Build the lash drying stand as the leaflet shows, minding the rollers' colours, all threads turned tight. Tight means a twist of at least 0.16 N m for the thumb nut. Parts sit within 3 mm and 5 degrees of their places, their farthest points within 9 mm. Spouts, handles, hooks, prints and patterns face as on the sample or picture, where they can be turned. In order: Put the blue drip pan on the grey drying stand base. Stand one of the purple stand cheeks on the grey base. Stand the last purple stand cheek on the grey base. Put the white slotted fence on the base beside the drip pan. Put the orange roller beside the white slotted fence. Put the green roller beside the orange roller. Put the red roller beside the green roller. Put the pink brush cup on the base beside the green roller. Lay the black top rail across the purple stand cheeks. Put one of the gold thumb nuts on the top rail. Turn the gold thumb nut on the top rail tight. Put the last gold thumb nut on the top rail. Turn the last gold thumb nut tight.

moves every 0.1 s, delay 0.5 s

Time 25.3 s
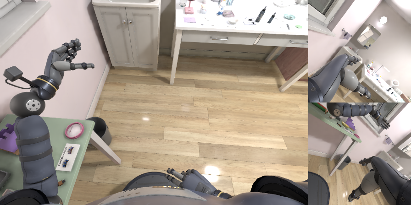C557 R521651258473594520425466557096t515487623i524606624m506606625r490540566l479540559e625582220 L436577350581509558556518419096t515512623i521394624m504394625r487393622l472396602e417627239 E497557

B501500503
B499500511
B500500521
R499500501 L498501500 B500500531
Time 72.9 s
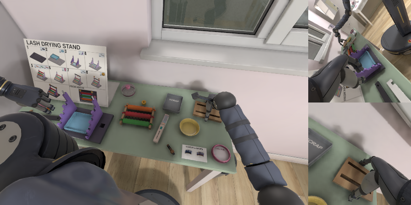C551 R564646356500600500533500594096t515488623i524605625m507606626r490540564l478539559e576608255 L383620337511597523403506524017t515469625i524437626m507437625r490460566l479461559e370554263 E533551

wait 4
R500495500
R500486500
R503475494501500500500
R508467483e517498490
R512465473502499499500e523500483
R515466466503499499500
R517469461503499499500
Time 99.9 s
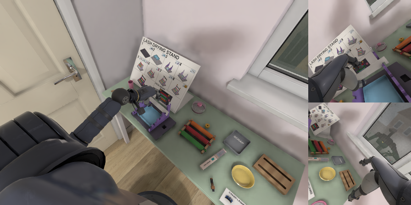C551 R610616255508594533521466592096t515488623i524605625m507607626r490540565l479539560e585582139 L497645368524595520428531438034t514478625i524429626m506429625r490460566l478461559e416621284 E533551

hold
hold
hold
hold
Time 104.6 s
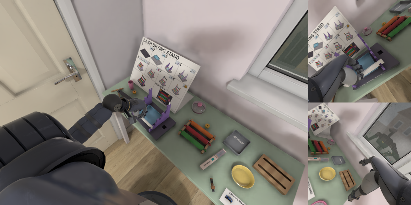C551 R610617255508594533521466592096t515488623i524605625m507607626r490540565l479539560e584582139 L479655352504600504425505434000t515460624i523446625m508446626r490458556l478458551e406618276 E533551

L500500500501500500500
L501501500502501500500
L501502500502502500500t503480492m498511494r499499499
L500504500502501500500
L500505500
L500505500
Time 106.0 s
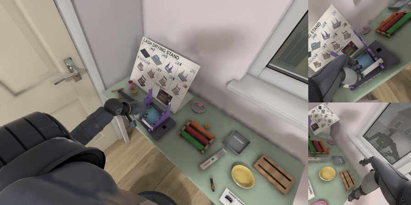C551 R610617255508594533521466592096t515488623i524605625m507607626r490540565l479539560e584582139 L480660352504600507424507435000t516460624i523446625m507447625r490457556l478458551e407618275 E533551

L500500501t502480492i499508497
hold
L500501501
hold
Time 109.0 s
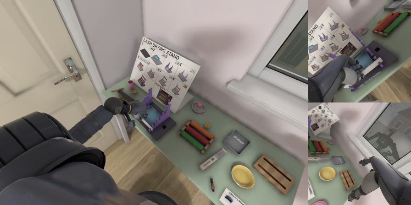C551 R610617255508594533521466592096t515488623i524605625m507607626r490540565l479539560e584582139 L480660352502600507420506440000t516460624i523445625m507447625r490457556l478458551e405617277 E533551

L500506500
L500507500
L500505501
L500503500
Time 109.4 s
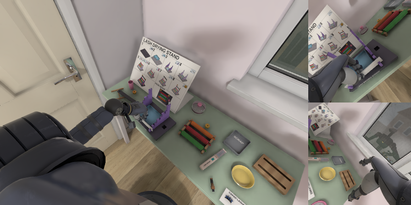C551 R610617255508594533521466592096t515488623i524605625m507607626r490540565l479539560e585582139 L480662352502600507420506440000t516460624i523446625m507447625r490457556l478458551e406617277 E533551

hold
hold
hold
L500505500
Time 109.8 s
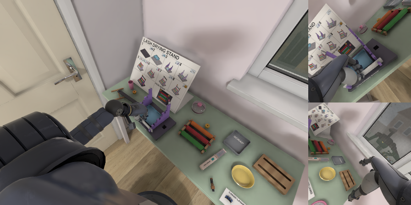C551 R610617255508594533521466592096t515488623i524605625m507607626r490540566l479539560e584582139 L480664352503600507420506440000t516460624i523446625m507447625r490457556l478458551e406617277 E533551

L500506500
L500507500
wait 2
L500504500t500490496i500503499m499505498
L500501500t500499500i500500501m500501500
L500500500t500501500i500499500m500499500
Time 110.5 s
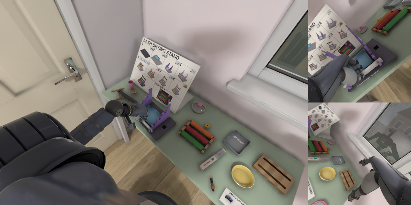C551 R610617255508594534521466591096t515488623i524605625m507607626r490540565l479539560e585582140 L480664353503600507420507440000t516460624i523446625m507447625r490457556l478458551e406617277 E533551

L500499500t500502500i500497500m500497500
L501492500t500503500i500495500m500496500
L502481500t500508499i500490500m500491500r500501502l500501501
L509470500500499501500t500514499i500485500m500485500r501503503l501502505
L517462499499499502500i500489500r500502506l500501503
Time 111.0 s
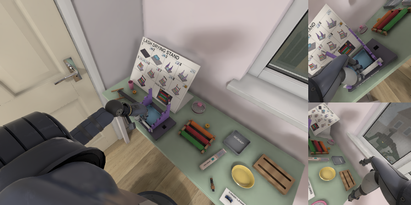C551 R610617255508594533521466592096t515488623i524605625m507607626r490540565l479539560e585582139 L480664352503600507420506440000t516461625i523446625m507447625r490457556l478458551e406617277 E533551

L524459499498499502500t499507500m499493500r500501504l501502505e518506523
L528459499497499502500m499498500l501501504
L530459498497499502500r500499504
L531461498497498502500
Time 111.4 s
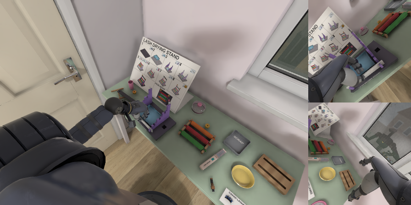C551 R610617255508594533521466592096t515488623i524605625m507607626r490540565l479539560e585582139 L481658352502600506420506440013t516467624i523439625m507440625r490458557l478458552e405617277 E533551

L535465497497498503500r500500502l500500502
L539470497497498503500r500500502
L544478497496498503500
L548486497495498504500r500501501
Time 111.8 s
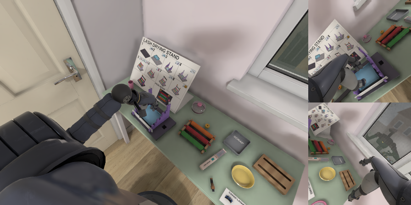C551 R610617255508594533521466592096t515488623i524605625m507607626r490540565l479539560e584582139 L491640351499600504421502438032t515477624i523430625m506430625r490460562l479461558e412619287 E533551

L549495496496498504500
L549503496496498503500
L547512496496498503500
L545520497496498503500
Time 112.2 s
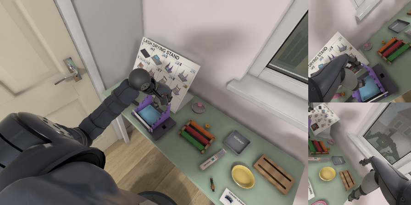C551 R610617255508594533521466592096t515488623i524605625m507607626r490540565l479539560e585582139 L507626350495600499424495436032t515477624i523430625m506430625r490459565l478461560e429619303 E533551

L541528497497498503500e528498499
L536534497497498502500e516493506
L532538497498498501500e510491509
L529540498498498501500e511491508
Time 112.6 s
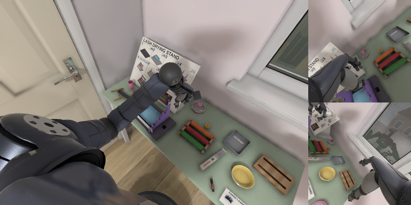C551 R610617255508594533521466592096t515488623i524605625m507607626r490540565l479539560e584582139 L528625348489599492426486434032t515477624i523430625m506430625r490460566l478461560e451618312 E533551

L527542498498498501500e516495502
L524540498498499501500
L515532498
L506523499499499500500
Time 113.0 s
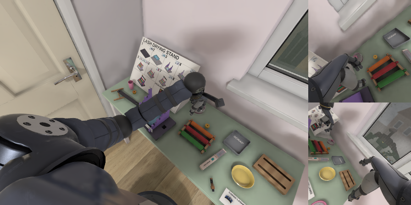C551 R610617255508594533521466592096t515488623i524605625m507607626r490540565l479539560e584582139 L546638347484598486429479433032t515477624i523430625m506430625r490460566l478461560e465616314 E533551

L500512500
L499504500
hold
hold
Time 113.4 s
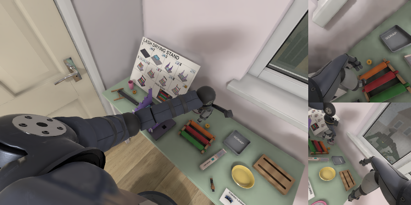C551 R610617255508594533521466592096t515488623i524605625m507607626r490540565l479539560e584582139 L557655345482597483431475432032t515477624i523430625m506430625r490460566l478461560e472613314 E533551

hold
L499504499501500499500
L497509498
L496513498
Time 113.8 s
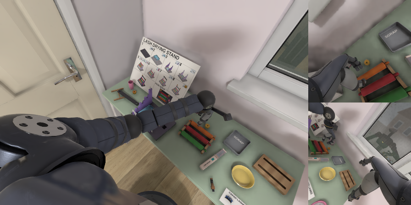C551 R610617255508594533521466592096t515488623i524605625m507607626r490540565l479539560e585582139 L558659345482597482432474431032t515477624i523430625m506430625r490460566l478461560e474614313 E533551

L496514498
L497513498
L498511498
L499508499
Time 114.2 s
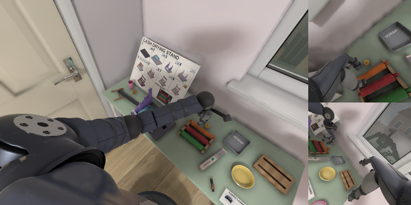C551 R610617255508594533521466592096t515488623i524605625m507607626r490540565l479539560e584582139 L558661345483597483432476431032t515477624i523430625m506430625r490460566l478461560e473614313 E533551

L499506499
L499503499
hold
hold
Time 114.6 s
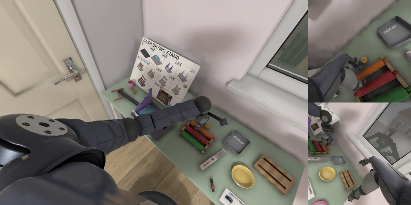C551 R610617255508594533521466592096t515488623i524605625m507607626r490540565l479539560e584582139 L556666344483597483432476431032t515477624i523430625m506430625r490460566l478461560e471616311 E533551

Lt500496500i500503500m500504500
Lt500490500i500510500m500510500
Lt500496499i500501500m500501499l500500499
Lt500498500i500501500m500502500l501500500
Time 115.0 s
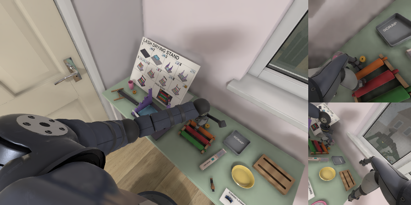C551 R610617255508594533521466592096t515488623i524605625m507607626r490540565l479539560e584582139 L556668344483597483432476431032t515477624i523430625m506430625r490460566l478461560e471616310 E533551

Lt500497499i500501499m500502499
Lt501492498i500505499m500506499r500499498l500500499
Lt501487497i499507499m500507498r500500497l500500497
Lt501486496m499507498
Lr500500497l501499497
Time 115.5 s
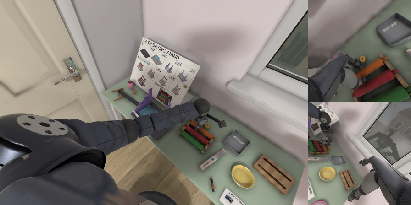C551 R610617255508594533521466592096t515488623i524605625m507607626r490540565l479539560e584582139 L556668344483597483432476431023t515472624i523434625m506434625r490460566l478461559e471616310 E533551

Li500506498r500500497
Lm500507497l501499498
Lr500500497l500500498
hold
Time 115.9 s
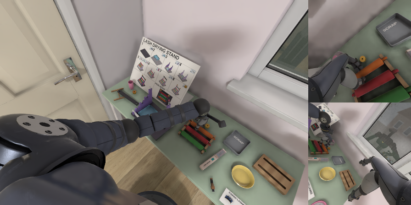C551 R610617255508594533521466592096t515488623i524605625m507607626r490540565l479539560e584582139 L556668344483597483432476431019t515470624i523436625m507436625r490460564l479461558e471616310 E533551

L500499500r500499497l500500498
L500494500
L498486500l500499498
L490479498501501499500
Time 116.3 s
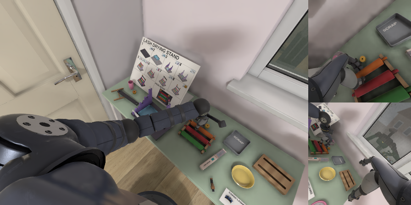C551 R610617255508594533521466592096t515488623i524605625m507607626r490540565l479539560e584582139 L556668344483597483432476431019t515470624i524436625m506436625r490460561l479460555e471616310 E533551

L480474495r499499499
L466475492
L456477491
L451479489500501500500r500499499l500499499
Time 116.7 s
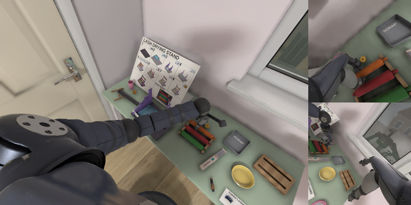C551 R610617255508594533521466592096t515488623i524605625m507607626r490540565l479539560e584582139 L556667344483597483431476431019t515470624i524436625m506436625r490459558l479460553e471616310 E533551

L451479489501501499500
L451480489500501499500
L451480489500501500500e451492500
L450480490500501500500e450488499
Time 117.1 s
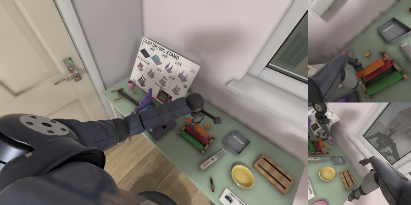C551 R610617255508594533521466592096t515488623i524605625m507607626r490540566l479539560e584582139 L545656341484597484431478432019t515470624i524436625m506436625r490458557l478459552e462618311 E533551

L450481493500501500500
L450486502500501500500
L451493513500502500500
L456502525500502499500
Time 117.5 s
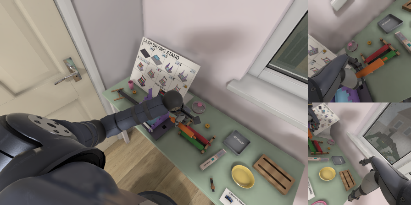C551 R610617255508594533521466592096t515488623i524605625m507607626r490540565l479539560e584582139 L524647337485598486429480432019t515470624i524436625m506436625r490458556l478458551e441618310 E533551

L463509535
L470514541501500500500
L475518542501500500500
L480523535
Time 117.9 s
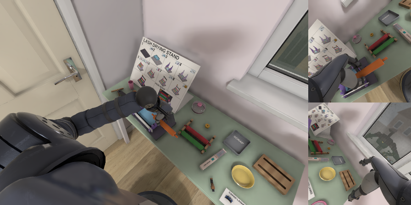C551 R610617255508594533521466592096t515488623i524605625m507607626r490540565l479539560e585582139 L502640336486598487428481433019t515470624i524436625m506436625r490458556l478458551e419612309 E533551

L485526525501501499500
L492523513
L498516504
L501507500
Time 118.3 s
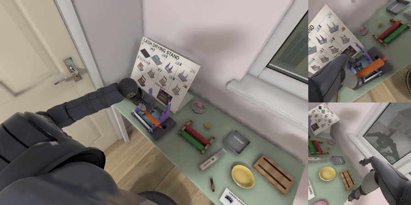C551 R610617255508594533521466592096t515488623i524605625m507607626r490540565l479539560e585582139 L486644351486598488427482434019t515470624i524436625m506436625r490458556l478458551e403601307 E533551

L501502499
L500500499
hold
hold
